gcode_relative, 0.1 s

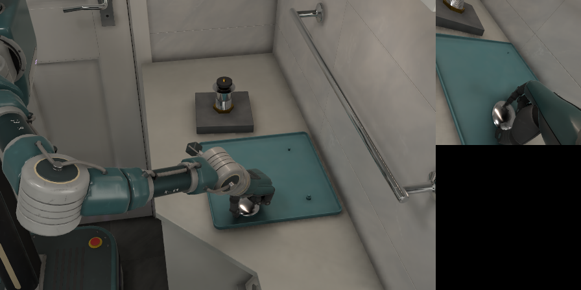R 568 -278 18, 0 1 -100, 84 54 1, 36, tips 15 11 124, 15 81 126, 6 44 67, -9 41 60, -21 40 54. Base. Camera 378 -1001 879, 12 73 -67, 99 -15 1

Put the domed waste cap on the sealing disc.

G91 G1 X0.1 Y0.1 Z0.4 A0.0 B0.0 C0.0 S21.0
M100 (index) -0.6 -1.0 0.1
M100 (ring) -0.9 1.2 -1.2
